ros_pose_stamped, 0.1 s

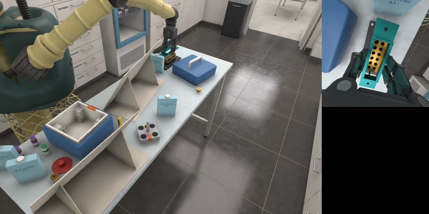R 832 109 925, 0 0 -100, -70 71 0, 49. Base. Camera 480 -1199 1589, 18 73 -67, 98 -20 4
pose: {position: {x: 0.8320, y: 0.1095, z: 0.9245}, orientation: {x: -0.378, y: 0.926, z: -0.002, w: 0.001}}
gripper: {position: 0.0493}
base: {forward: 0.0000, left: 0.0000, turn_left: 0.000}

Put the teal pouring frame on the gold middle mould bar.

pose: {position: {x: 0.8319, y: 0.1099, z: 0.9237}, orientation: {x: -0.378, y: 0.926, z: 0.000, w: 0.003}}
gripper: {position: 0.0395}
base: {forward: 0.0002, left: 0.0000, turn_left: 0.000}
